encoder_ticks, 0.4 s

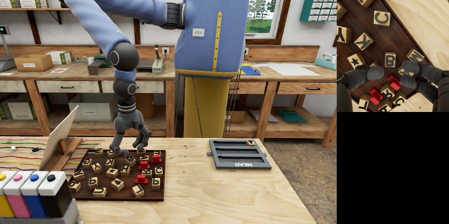R joints 105 33 -126 101 -61 8 6, 769 -209 66, -2 0 -100, -87 50 2, 32, tips 0 -28 159, 15 26 161, -15 26 160. Torso joints 721. Base. Camera 1360 93 554, -87 -23 -44, -25 97 0
3241,2420,614,3193,1356,2138,2115,32,0,-28,159,15,26,161,-15,26,160,721,0,0,2048

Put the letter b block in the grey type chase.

3221,2427,626,3183,1349,2121,2106,32,0,-28,158,15,26,160,-15,26,160,722,0,0,2048
